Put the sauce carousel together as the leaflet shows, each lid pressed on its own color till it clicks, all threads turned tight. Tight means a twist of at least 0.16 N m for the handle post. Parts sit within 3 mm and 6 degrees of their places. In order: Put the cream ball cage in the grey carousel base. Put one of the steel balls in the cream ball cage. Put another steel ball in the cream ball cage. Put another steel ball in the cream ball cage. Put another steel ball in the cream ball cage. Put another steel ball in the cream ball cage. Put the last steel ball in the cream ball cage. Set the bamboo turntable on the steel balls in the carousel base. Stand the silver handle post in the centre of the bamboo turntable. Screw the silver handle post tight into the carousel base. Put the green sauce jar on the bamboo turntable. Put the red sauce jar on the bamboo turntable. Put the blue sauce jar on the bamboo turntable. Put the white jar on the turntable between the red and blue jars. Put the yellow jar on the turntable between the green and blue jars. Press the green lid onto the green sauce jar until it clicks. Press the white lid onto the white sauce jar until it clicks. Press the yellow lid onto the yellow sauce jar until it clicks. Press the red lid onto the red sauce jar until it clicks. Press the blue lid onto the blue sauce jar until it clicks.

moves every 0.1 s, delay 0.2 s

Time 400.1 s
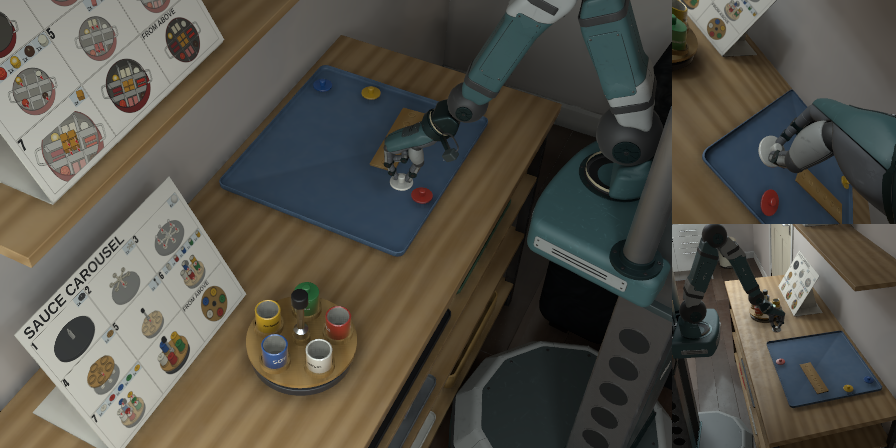C547 R525831585500600501403500525004t516532624i517557625m507545563e595701571

R475484448499486500500
R476485447499486500500
R477487446499487501500
R478488445499487501500
R478489445499488500500
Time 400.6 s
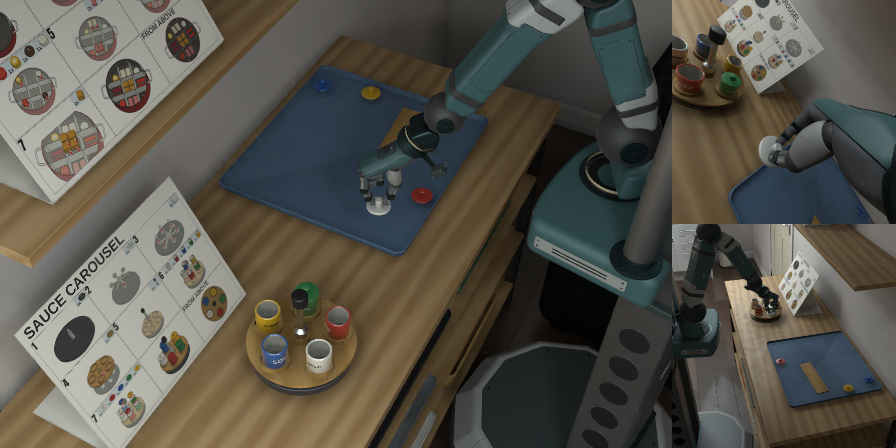C547 R513823559500600501400500500004t516532624i517557625m507545563e596701563

R479490445499488500500
R480492444499488500500
R480493444499489500500
R480496444499490501500
R480499445499490501500
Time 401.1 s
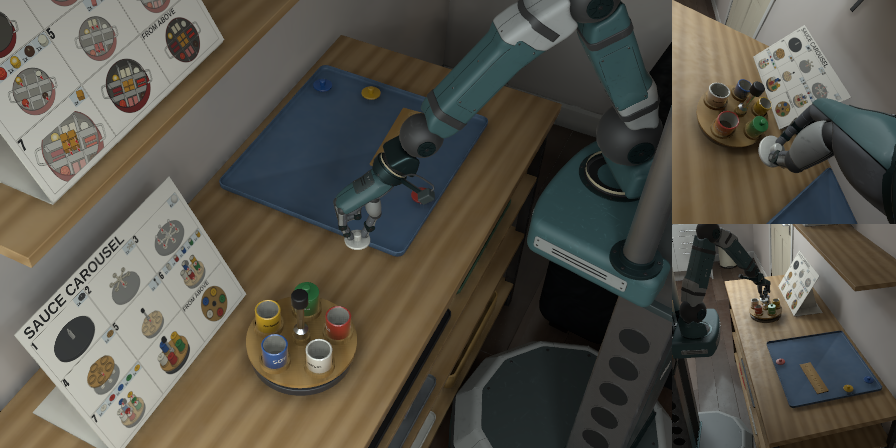C547 R502818532500600500402500478004t516532624i517557625m507545563e590703555

R480503445500490500500
R480508446500491500500
R480517450499493500500
R481525455499494501500
R485534465499495501500
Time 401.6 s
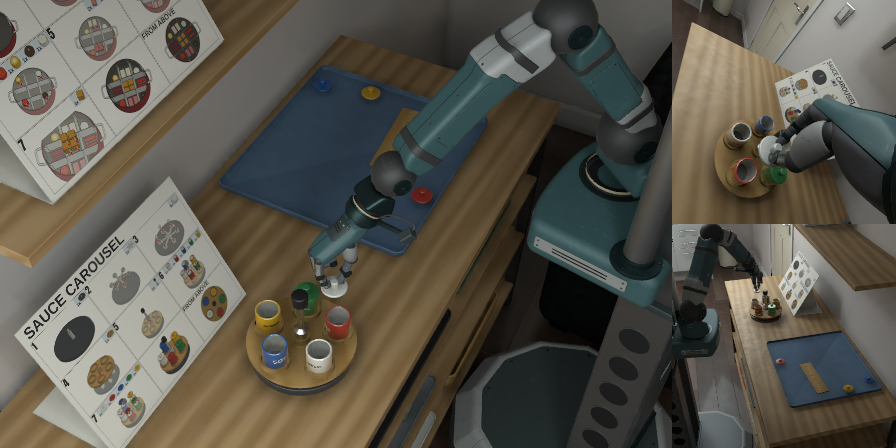C547 R491821504500600500407501463004t516532624i517557625m507545563e579712544

R490538477
R496534489
R499525496500499500500
R500513499
hold
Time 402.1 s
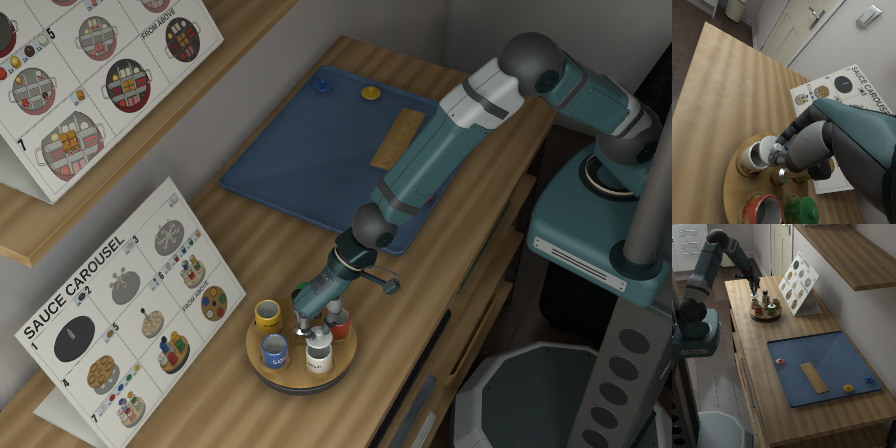C547 R487838494500600500409500458004t516532624i517557625m507545563e568724536

hold
hold
hold
R500503500
R499507500
R499509500
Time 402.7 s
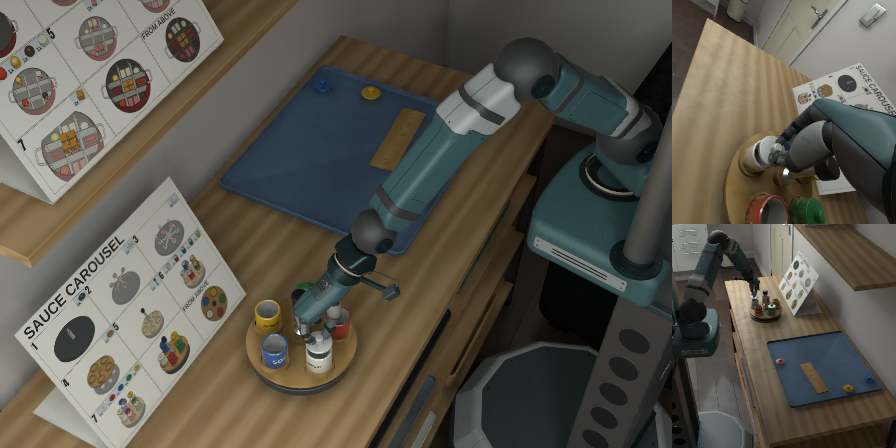C547 R487839494500600500409500458004t516532624i517557625m507545563e568725535

R500509500
R501509501
R501508500t502511497i501490497
R500507500
R501508501500500500500
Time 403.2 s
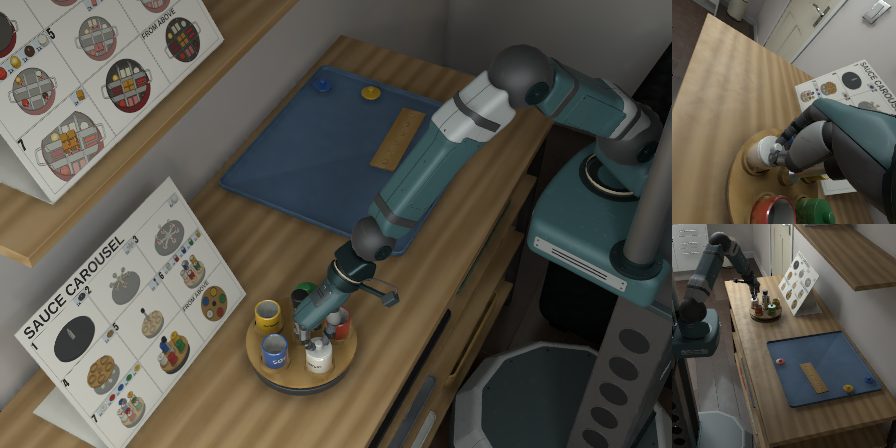C547 R486844493500600500409500458004t516532624i516557625m507545563e566727534

R501508501
hold
hold
hold
hold
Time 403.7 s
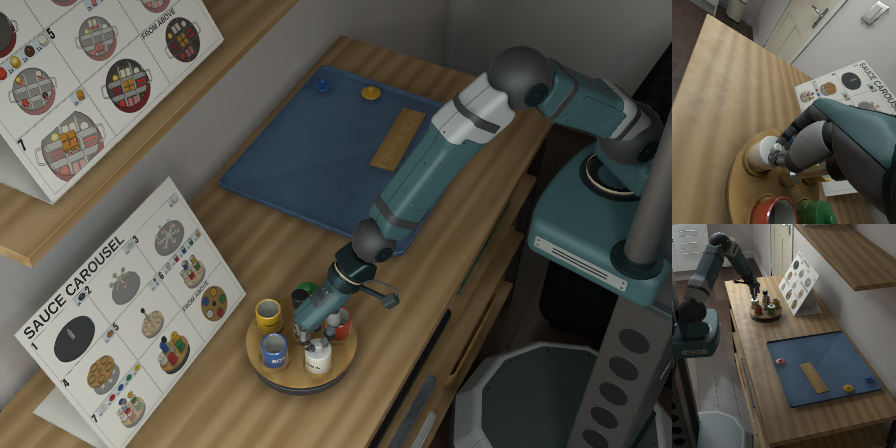C547 R486844493499600500409499458004t516532624i516557626m507545563e566728534

R501503501t501505499i501495499
R501500501t500499500i500499500
Rt500498500i500502500
R501499502t500496500i499504500
R501491502t500491500i499513500m500500502
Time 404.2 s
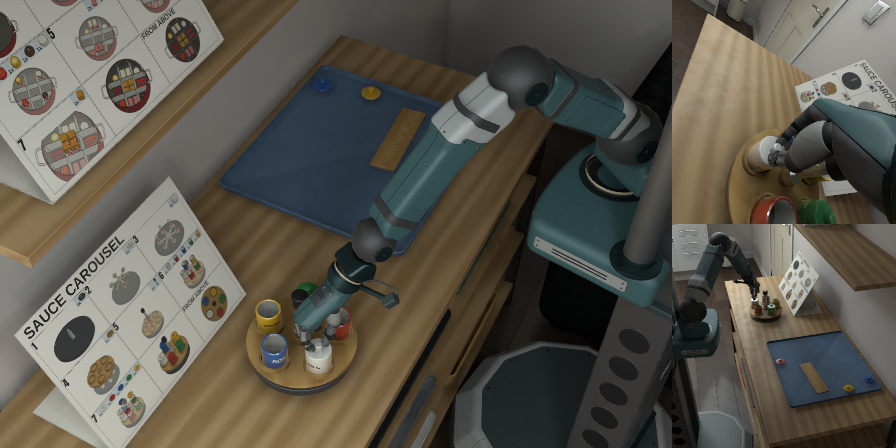C547 R486844493500600500409500458006t516530625i516558626m507545563e566727534

R502481503t500488500i499517499m500497504
R505468508500501500500t500493500i500512500m500499507
R509459516500502500500i500505500m500500506
R511457526500504500500m500501506
R512460535500506500500i500499500m500500504
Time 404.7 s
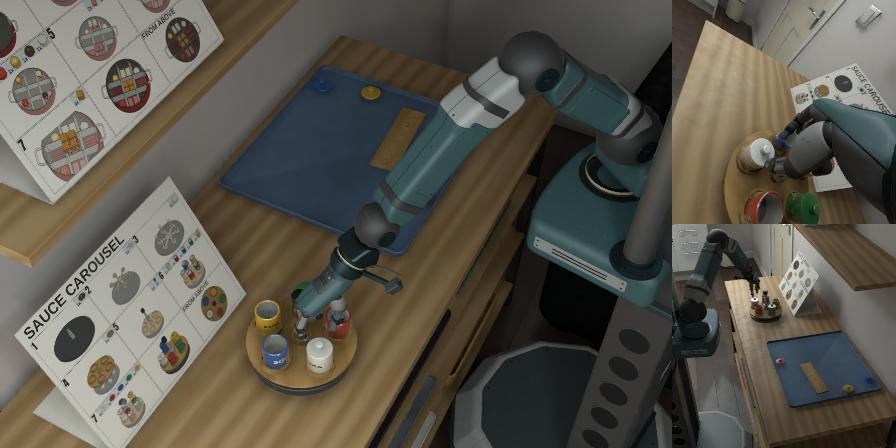C547 R488832497499600500409500459024t516520625i515574626m507543569e572719538

R512467543500507500500m500500503
R511474549500508499500
R511481553500509499500
R510486556500510499500
R510490557501511500500
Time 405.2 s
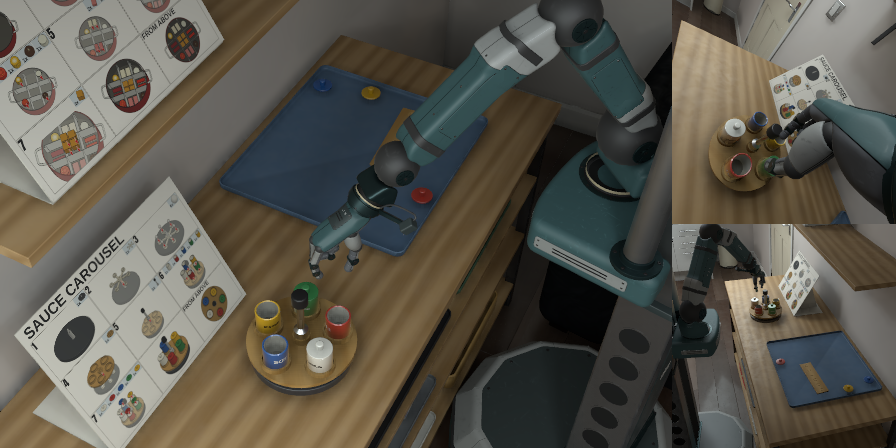C547 R495815519499600499404499472024t516520625i515573626m507543574e586706551

R509494558501511500500
R509497559501512500500
R509500560500513499500
R509502560500513499500
R508503560501513500500
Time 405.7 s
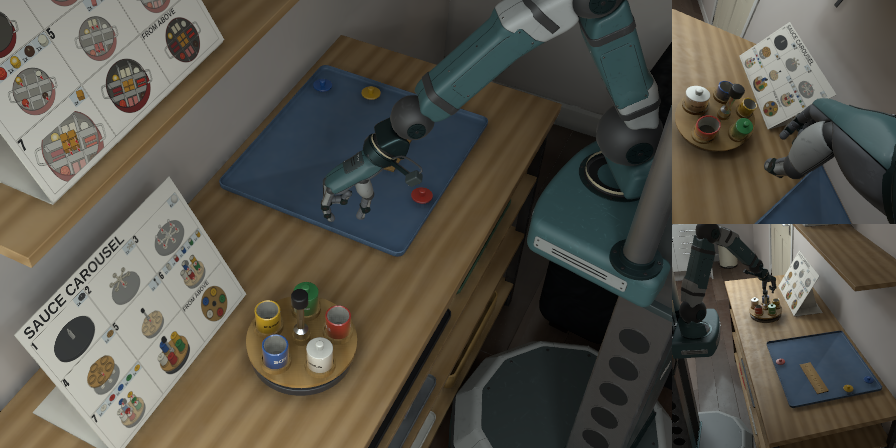C547 R500812549500600499400500493024t516520625i515573626m507543574e595701560

R508506560501513500500
R508507560501513500500
R508508560501513500500
R508509560501513500500
R508510560501513500500
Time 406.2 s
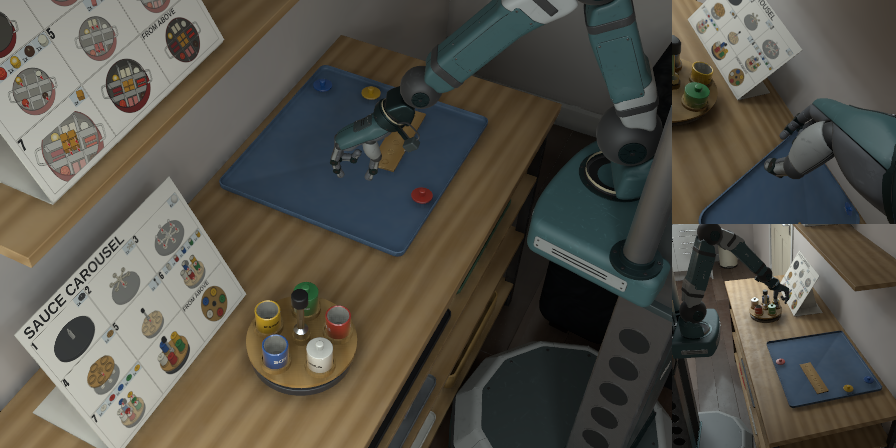C547 R505815578499600500401500517024t516520625i515573626m507543574e596701567

R508511561500513499500
R507512560500513500500
R508513560501513500500
R508513560501512500500
R508514559501512500500
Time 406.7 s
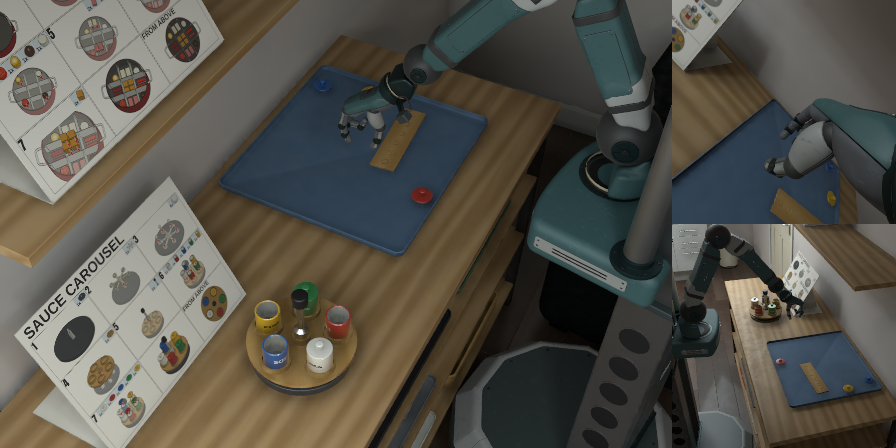C547 R508821608500600499408500540024t516520625i515573626m507543574e592704577

R508515558501511500500
R508516558501511500500
R507517559501511500500
R507517558501510500500
R507517557501509500500
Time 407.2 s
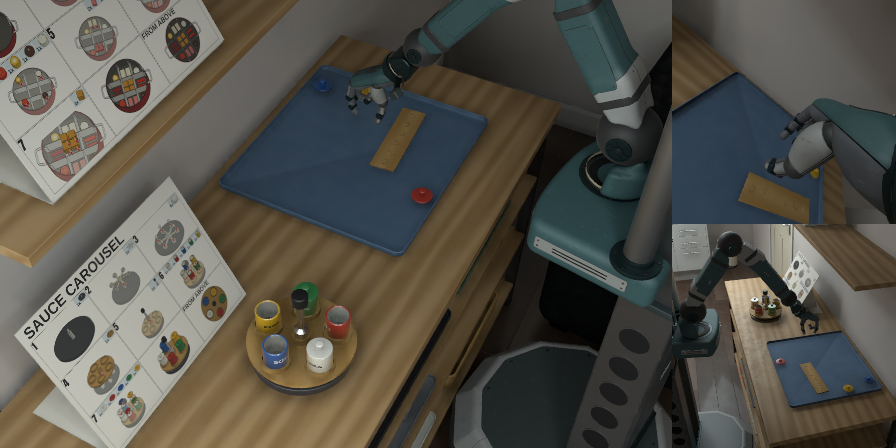C547 R512828638500600500418500558024t516520625i515573626m507543574e586711591

R508518557500509500500
R507519557500509500500
R507520556501508500500
R507520556501508500500
R506520555501508501500
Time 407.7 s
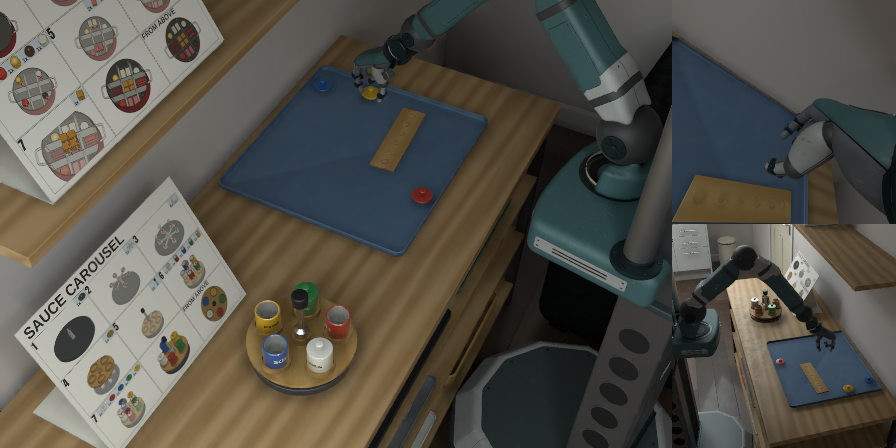C547 R515838667500600500429501570024t516520625i515573626m507543574e582722606

R505522555501507501500
R505523553501506500500
R504523549501505500500
R503522543501504500500
R501521529501503500500
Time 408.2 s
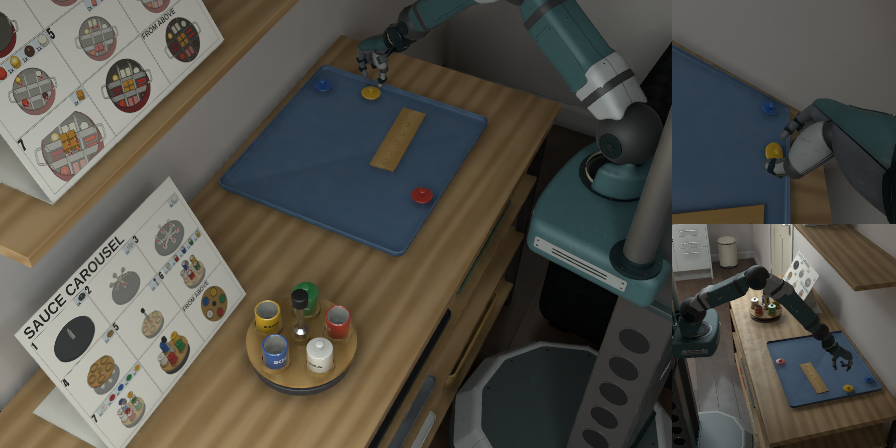C547 R517849694500600500438500578024t516520625i515573626m507543574e580740621

R499518516
R499511507
R500504502
hold
hold
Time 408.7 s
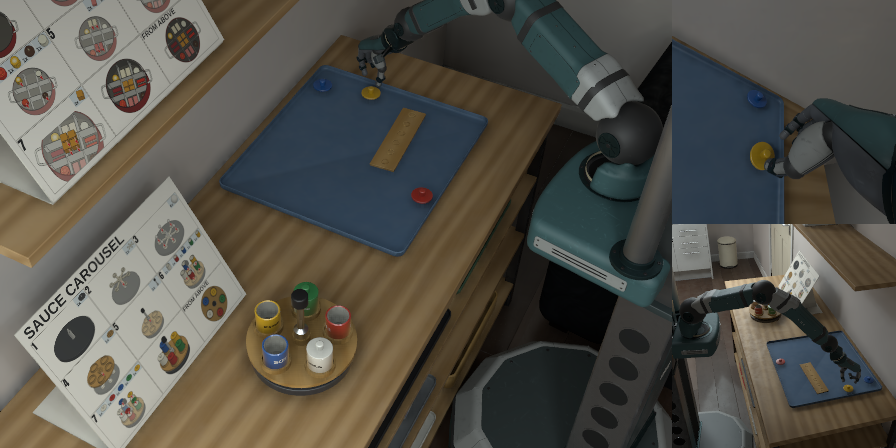C547 R517856703500600500440500580024t516520625i515573626m507543574e579750626

R500507500t500506500i500494500
R500515500
R500518500i500494500
R500517500t500505500i500494500
R500512500t499504500i500494500
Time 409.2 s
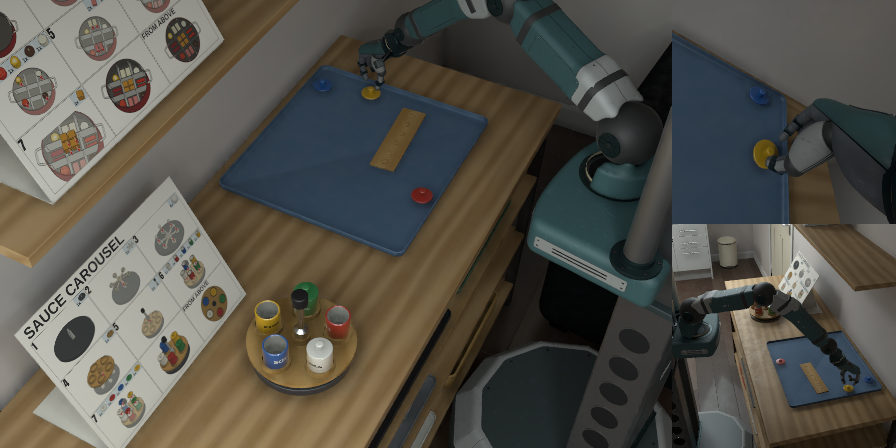C547 R517861703500600500440500580016t516525625i515568626m507543574e578753627

R500508500t499505500i500494500
R500503500t499505500i500494500
Rt500505500i501494500
Rt500505500i501493500
Rt500501499i500495499
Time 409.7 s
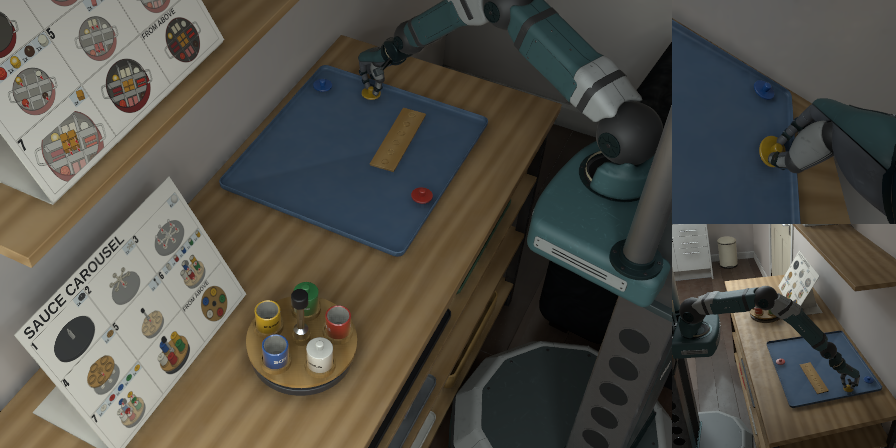C547 R517865703500600501440500580005t515531625i516560626m507543574e578756628

Rt501505498i501494497
Rt501510497i502491496m500500497
Rt501513496i502489496
Rm500500497
Rm500500497
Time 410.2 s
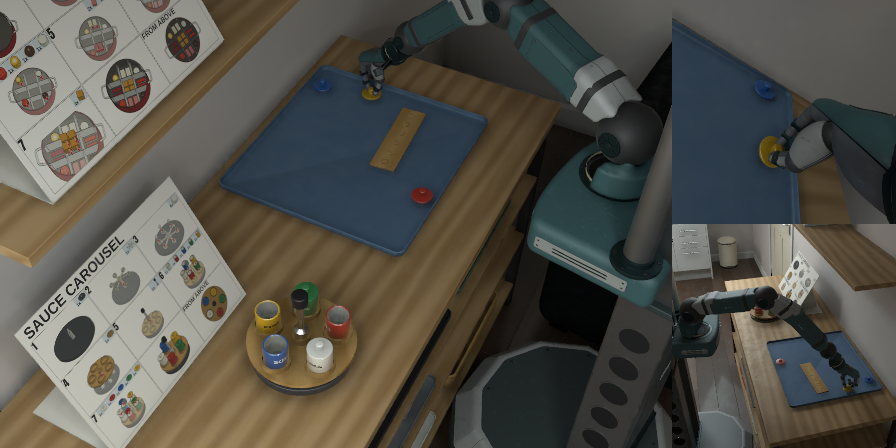C547 R517865703500600501440500580004t515532624i516558625m507543572e578756628

Rt501511497m500500497
Rm500500497
hold
R500499499m500500497
R498494495
R496487489500499500500
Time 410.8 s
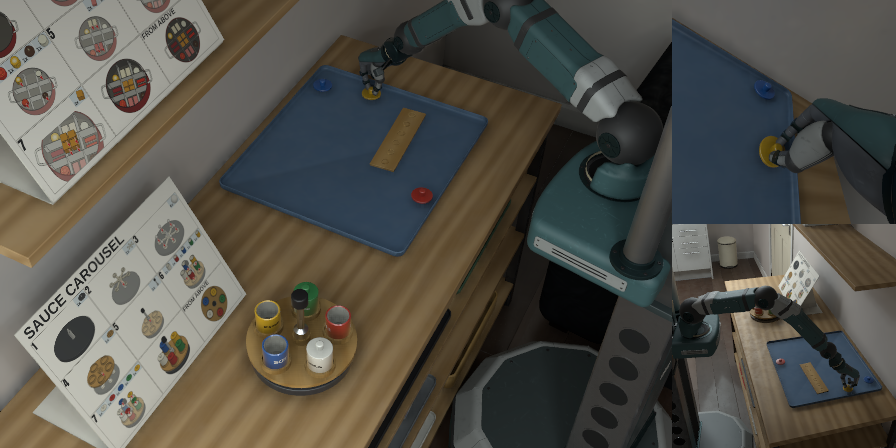C547 R517865703500600501440500580003t515533624i516558626m507544568e578755628

R493484475500497500500m500500497
R489484461500495500500
R485485451500493500500
R484486447500492499500m500501499
R484488446499491499500
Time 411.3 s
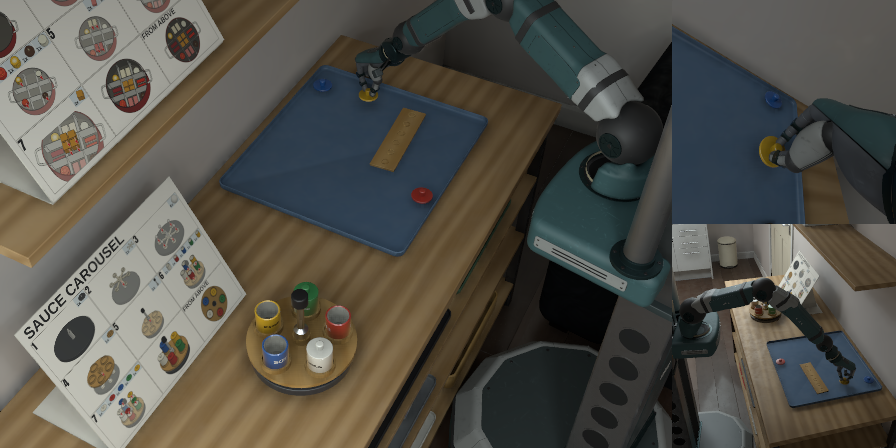C547 R513858690499600501435499576003t515533624i516558626m507544563e576743620

R483489445499491500500
R483490445499491500500
R483490445499491500500
R482490445499491500500
R482490445500490500500
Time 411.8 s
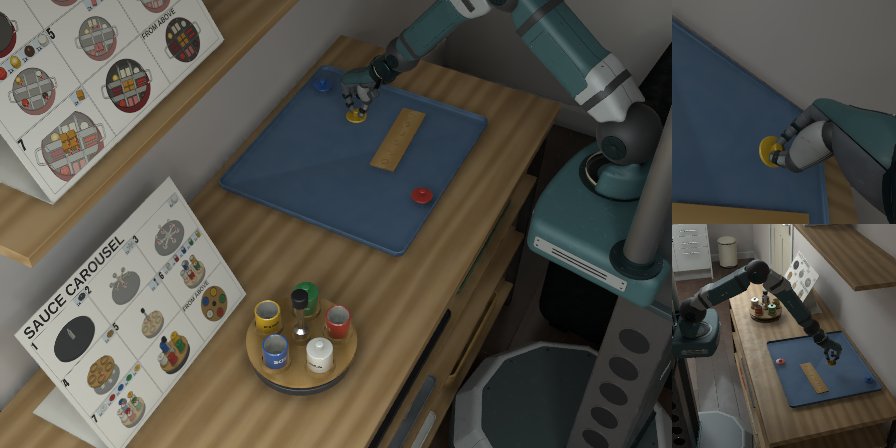C547 R505852662500600501424500565004t515533624i516558626m507545563e573731607

R483491444500490500500
R483491444499490500500
R483491444499489500500
R483492444500489500500
R482492444500489500500
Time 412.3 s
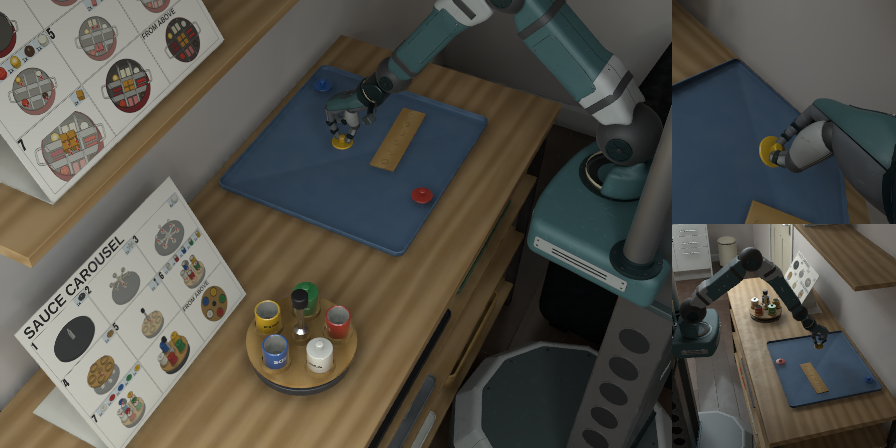C547 R497847633500600500413500550004t515533624i516558626m507545563e570724593

R483492444499489500500
R483492443499489500500
R483492443499489500500
R483492443500489500500
R483492444500489500500
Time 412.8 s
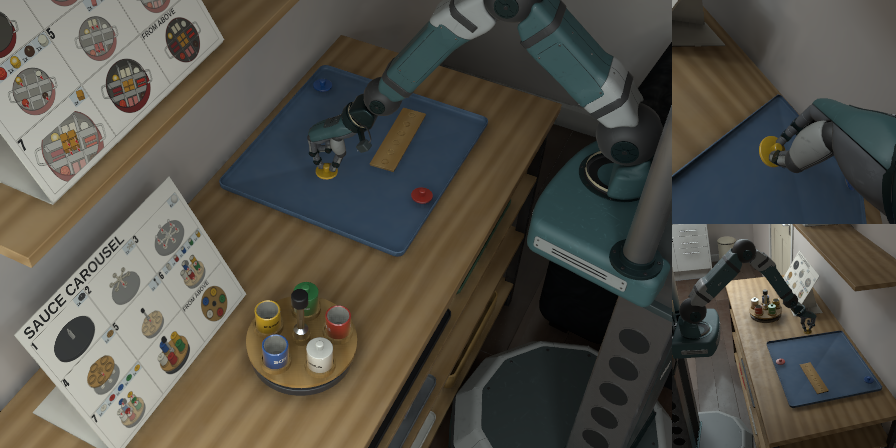C547 R488843604500600500405500531004t515533624i516558626m507545563e568721580

R483493444500489500500
R483494443500489500500
R483494443500489500500
R484494443500489500500
R484494443499490500500
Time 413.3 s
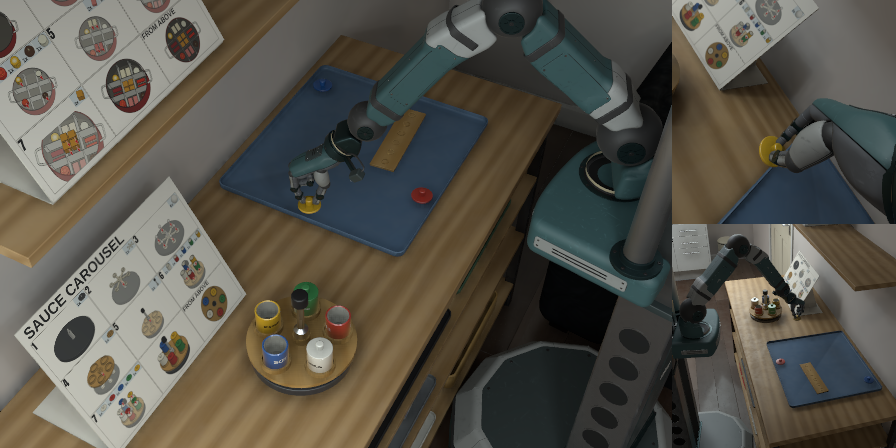C547 R479839575500600500401500510004t515533624i516558626m507545563e566721568

R484494443499490500500
R484495443500490500500
R484496444500490500500
R484496444500491500500
R485497444499491501500
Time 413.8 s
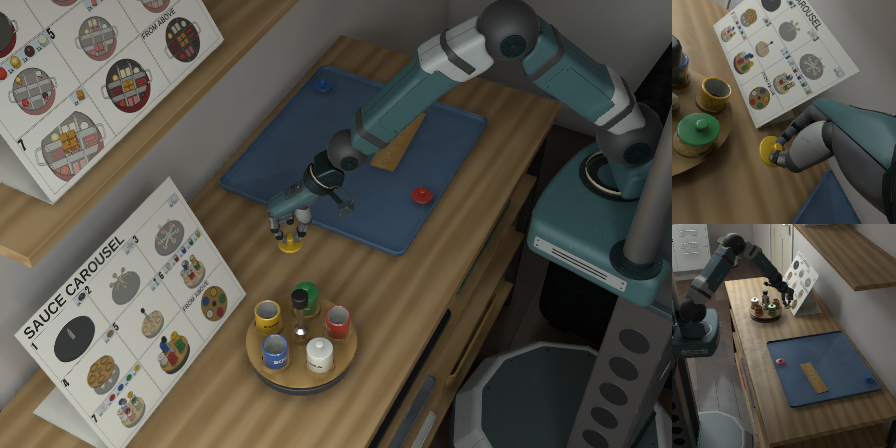C547 R470836545500600500400500491004t515533624i516558626m507545563e563724556

R486499447499492501500t502511497
R488502453500493500500
R491507467500495500500
R495511482
R499508493499499501500
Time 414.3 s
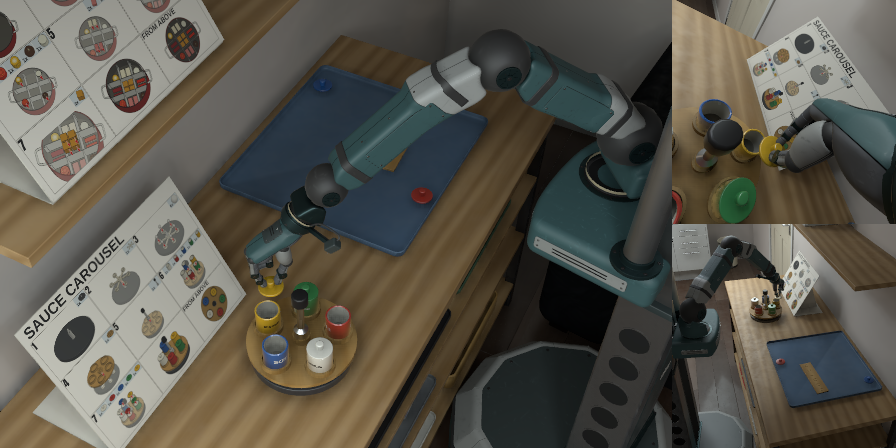C547 R463836519500600500403500476004t516533624i516558626m507545563e558732546

hold
hold
hold
R500504500
R500507500
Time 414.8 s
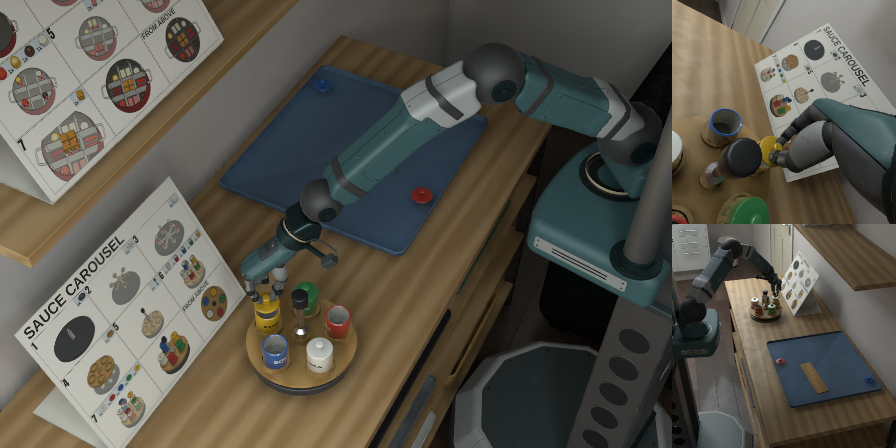C547 R462839516500600500403500475004t516533624i516558626m507545563e558733545

R500509500
R500509500
R500509501
R500507501500500500500
R500507500
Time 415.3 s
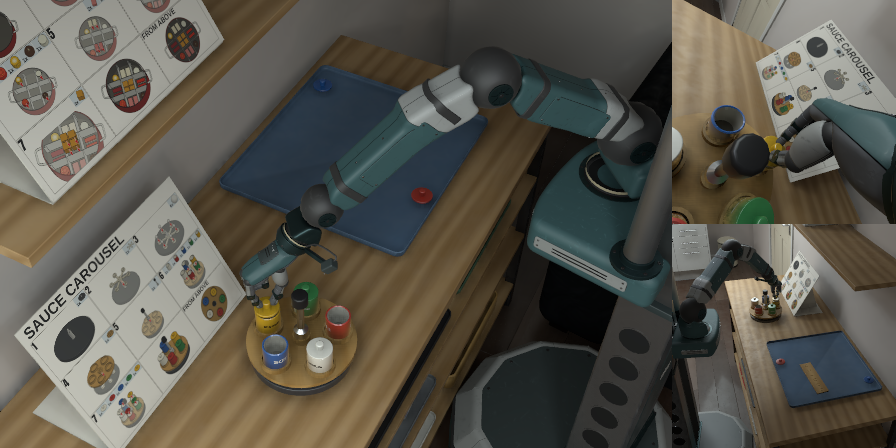C547 R462843516500600500403500475004t516533624i516558626m507545563e556736544

R501508500
hold
hold
R501507501
hold
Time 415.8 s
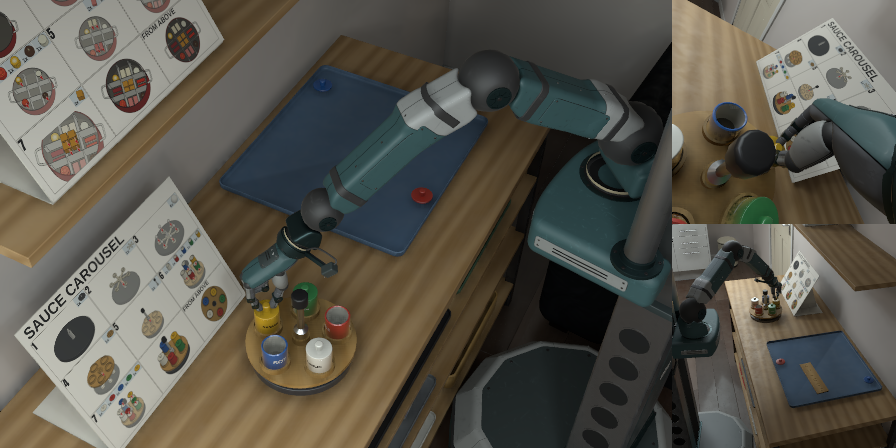C547 R462844516499600500403499475004t516533624i516558626m507545563e556737544

Rt501508498i501492498
R501504501t500503499i500497499
R501501501t500499500i500501500
R501500501t500497500i500504500
R501499501t500495500i499506500
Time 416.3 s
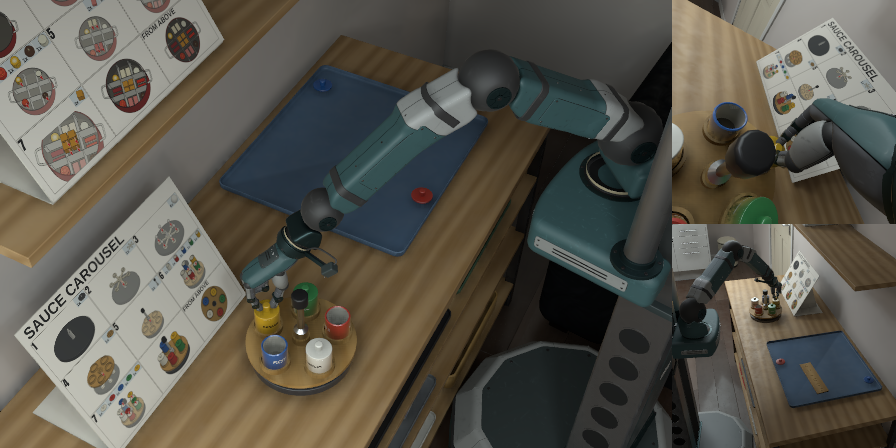C547 R462844516499600500403499475005t515532624i516558626m507545563e556736544

R501492502t500486500i499517500m500499505
R504484506t500490500i499516499m500499504
R514481517500502500500t500494500i500509500m499499508
R524483528500504500500i500501500m499500506
R530487537500505500500m500500506
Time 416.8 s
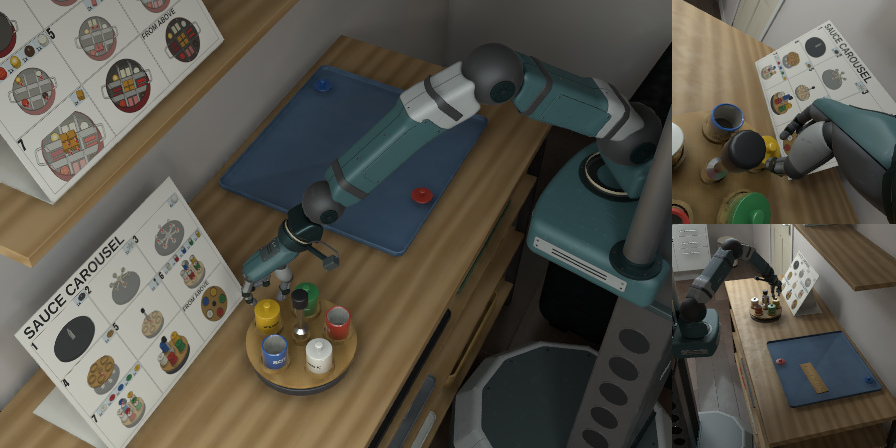C547 R465839519499600500403500476024t515520624i515575625m507543568e559731546

R534493541500506499500t500501500
R535498543500507499500m500500502
R535500543500507499500
R535502544500507500500
R535503544500508500500
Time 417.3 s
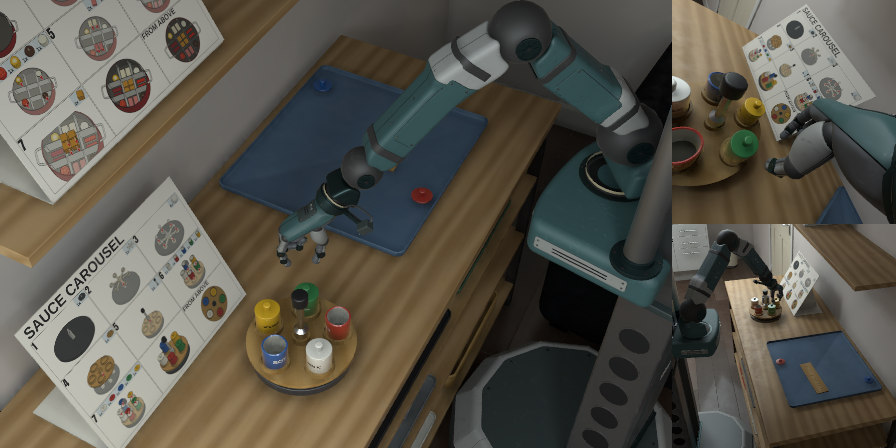C547 R482835540499600500401499488023t515520624i515574625m506543574e569717555

R535505544500509499500
R535506544500509499500
R535507544501509499500
R535507545501510499500
R535508545500511499500
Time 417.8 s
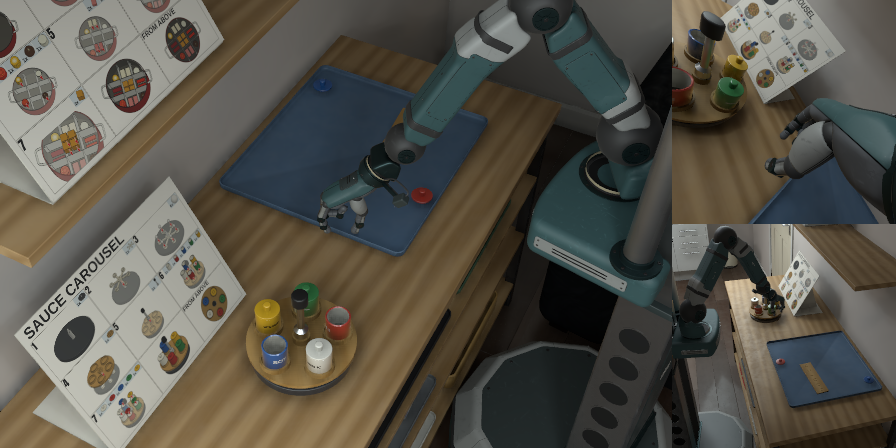C547 R501838562499600500400499504023t515521624i515574625m506543574e577711564

R535508544500511500500
R535510544501511500500
R535510544501512499500
R535511544500513499500
R535512544500514500500
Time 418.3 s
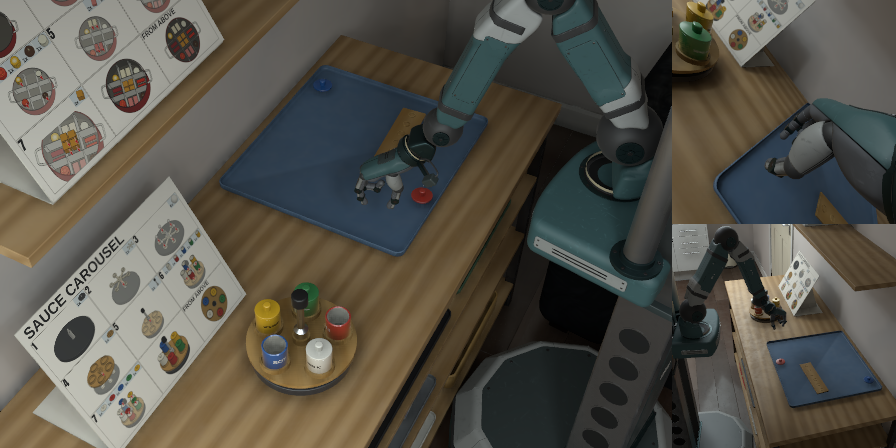C547 R520843585500600500403500524023t515521624i515574625m506543574e581709573

R535513544501514500500
R534514544501514500500
R532516541500513499500
R528517535500512499500
R519518524501508500500
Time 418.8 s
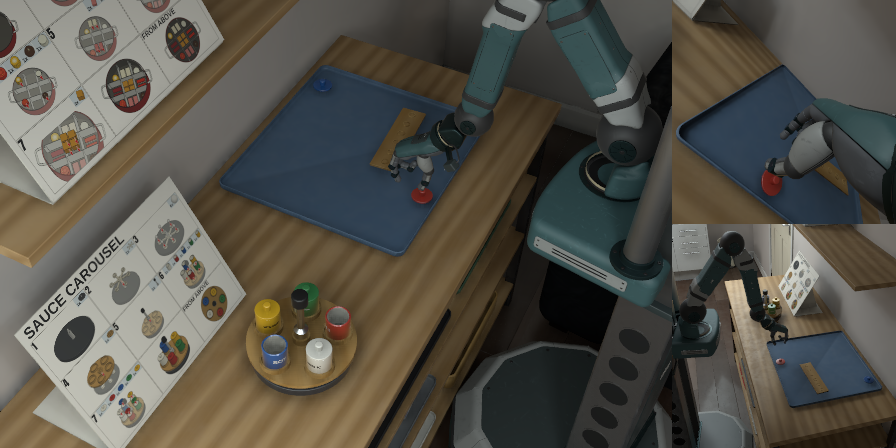C547 R537850606500600500412500548023t515521624i515574625m506543574e582711586

R510517514501504500500
R504511506
hold
R501500501
hold
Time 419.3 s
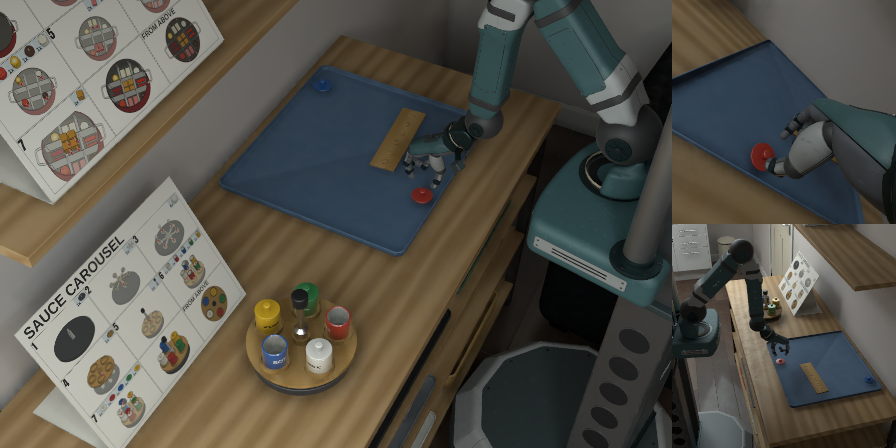C547 R542856612500600500416500555023t515521624i515574625m506543574e579717593

R500501501t500505500i500495500
R501508500
R501515500t500505500i500495500
R500517501t500504500i500494500
R500516501t500504500
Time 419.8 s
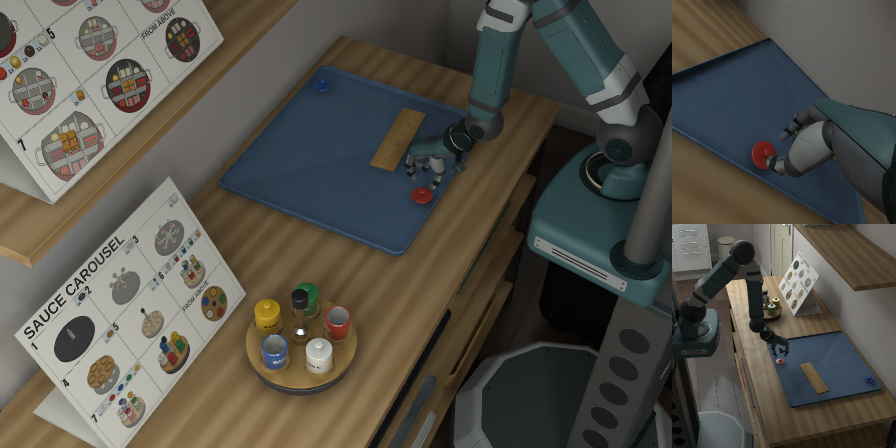C547 R543859613500600500416500555016t515525624i515569626m506543574e577719595

R500512500t500504500i500494500
R500508500t499504500i500494500
Rt499504500i500494500
Rt500504500i501494500
Rt500505500i501493500
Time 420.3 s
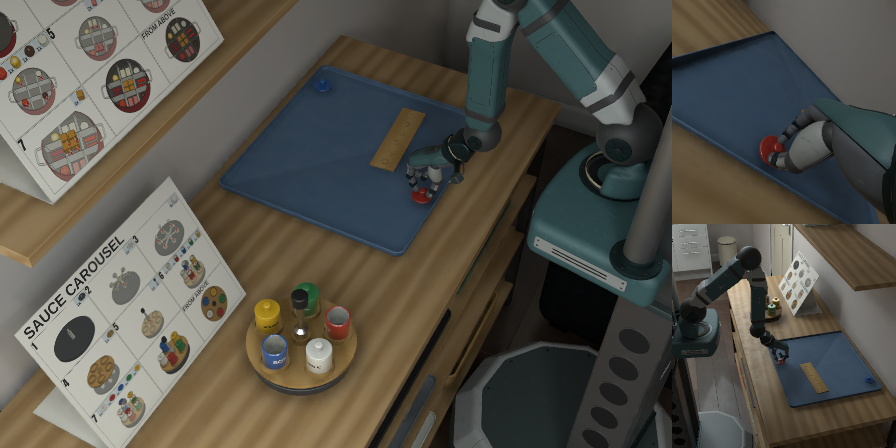C547 R543865613500600500416500555007t515531624i515561626m506543574e573724598

Rt500501500i500496500
Rt501504499i501494498
Rt501509497i502491496m500500497
Rt501512496i502489495
Rm500500497
Rt501512497i502488497m500500497
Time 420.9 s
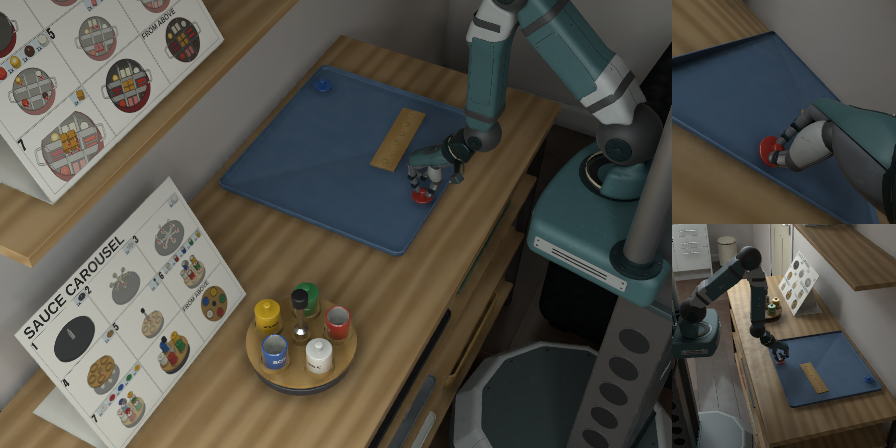C547 R543865613500600500416500555003t515532625i516558626m506543572e573724598

Rt501511497m500500497
Ri502488496m500500497
hold
R500500499m500500497
R499494497500499500500
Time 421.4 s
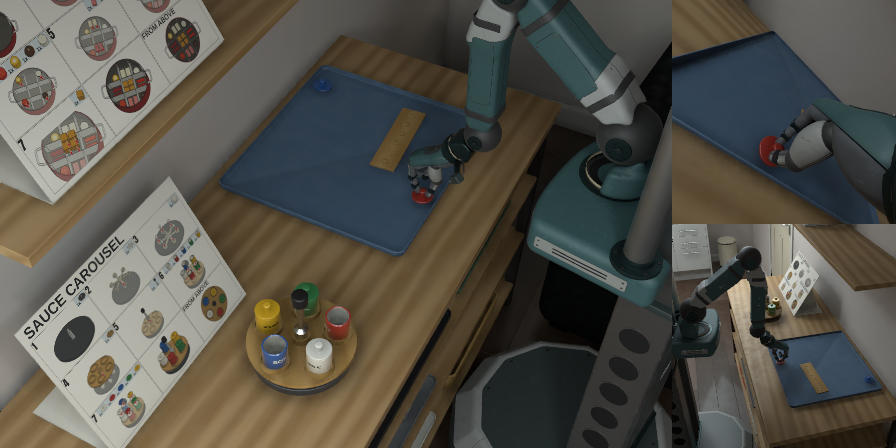C547 R543865613500600500416500555003t515533624i516558626m506544568e573724598

R496486492500498500500
R491481480500494500500m500500497
R485480468500490500500
R480480460500487500500
R478481455500485500500m500501499
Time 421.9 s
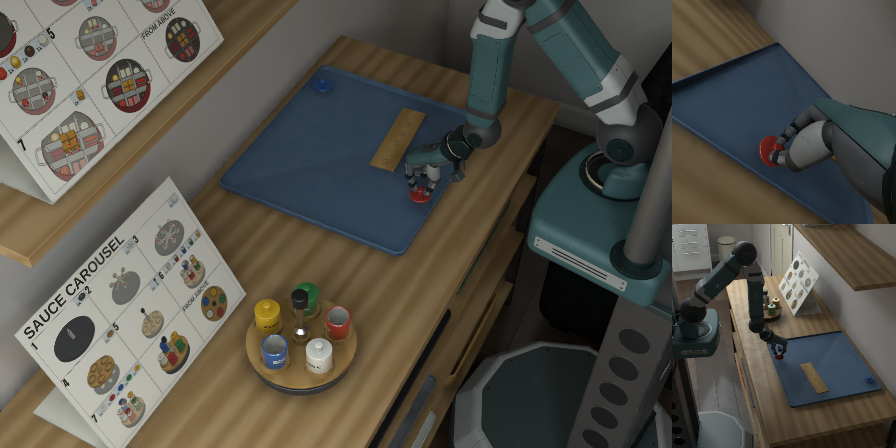C547 R539858605500600500412500547003t515533624i516558626m506544564e575718590

R477483453500485500500
R476484451499485500500
R476485450499486500500
R477485450499486500500
R477486450499486500500
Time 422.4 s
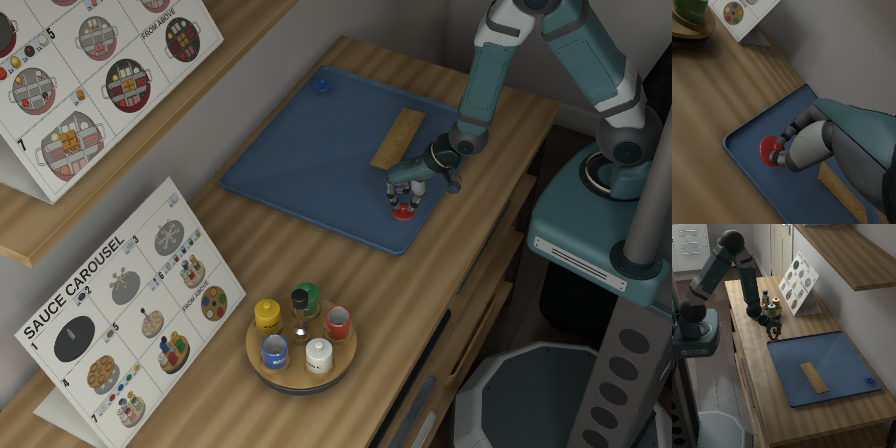C547 R528849581500600500402500522004t515533624i516558626m506545563e578711574

R476486450500486500500
R476487449500487500500
R476487449499487501500
R476488449499488501500
R476489449499489500500
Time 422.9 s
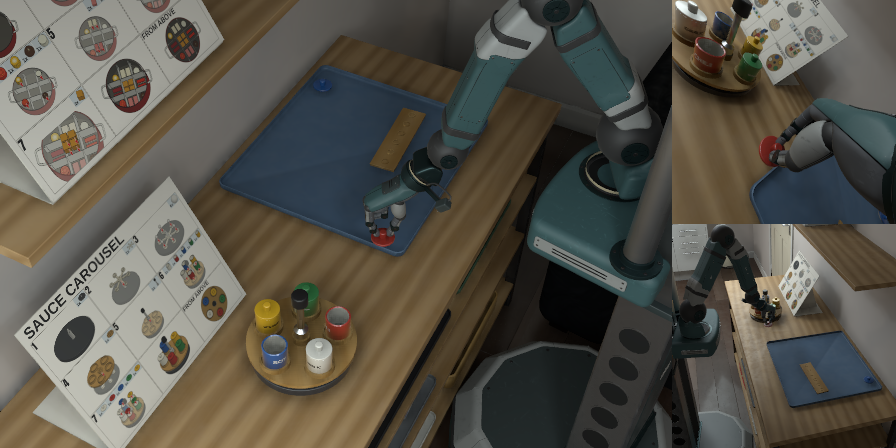C547 R515842556500600501400500497004t515533624i516558626m506545563e580709561

R477490449499489500500
R477490449500489500500
R477491449500490500500
R478493450499491500500
R479496454499492501500
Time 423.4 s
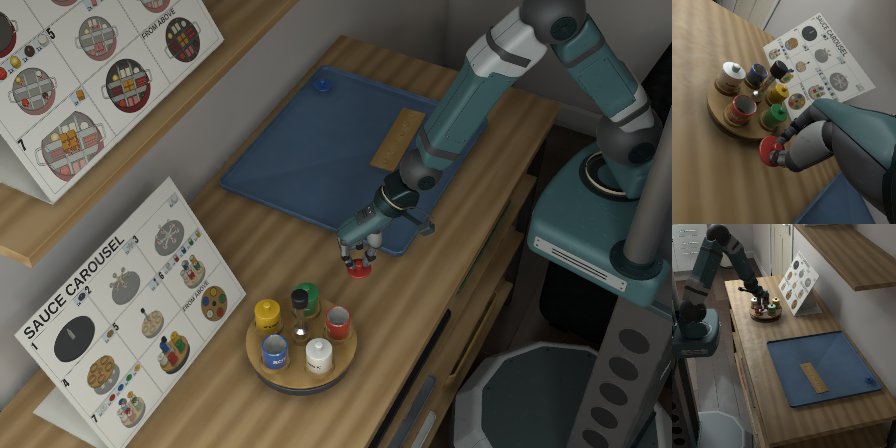C547 R503836530501600501403501477004t515533624i516558626m506545563e578711551

R482500460499493501500
R489507472
R495511485499498500500
R498508494
R500503499
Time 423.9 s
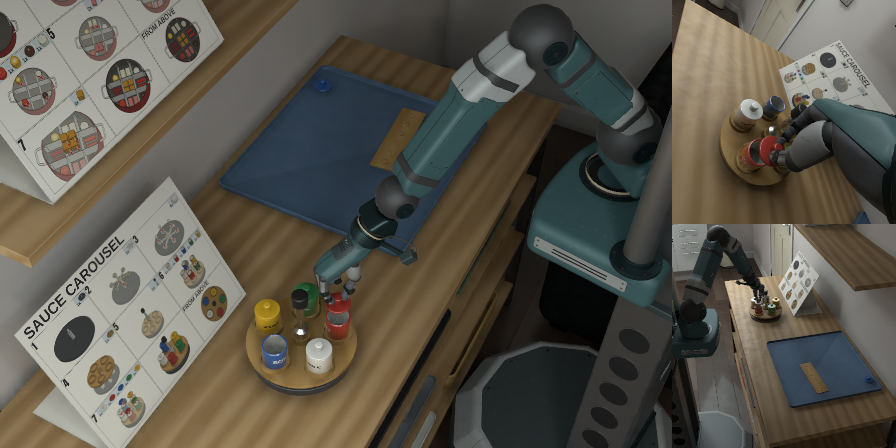C547 R495838513500600500405500468004t515533624i516558626m506545563e573717544

Rt502512497
hold
R500500500
R501503499
R502507499
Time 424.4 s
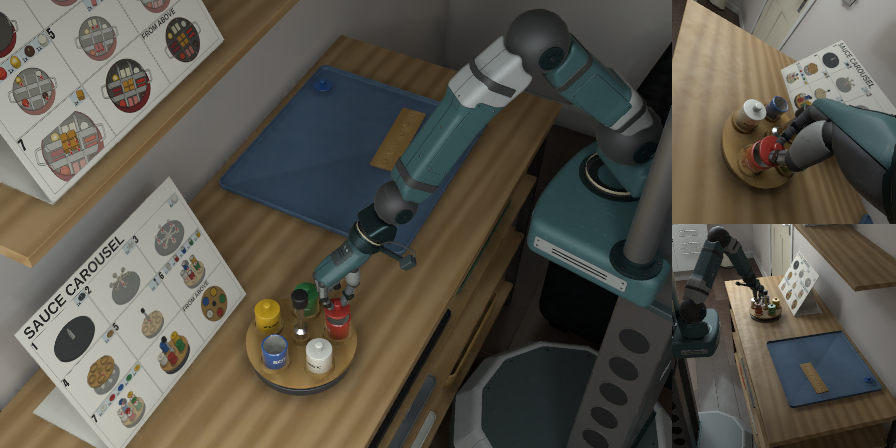C547 R495839513500600500405500467004t516533625i516558626m506545563e572717544

R502509500
R501509500
R500508500
R500507500
R500507501
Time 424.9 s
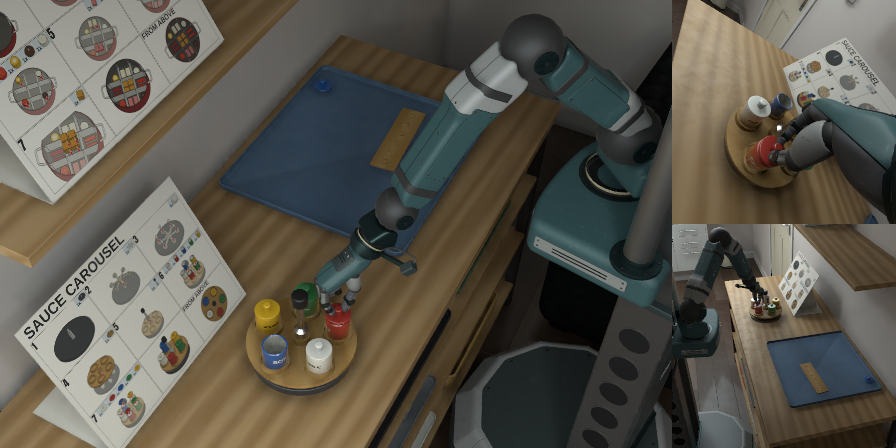C547 R495843512500600500406500467004t516533625i516558626m506545563e570719543

R501507501
R501508501i501489496
R501507500
hold
hold
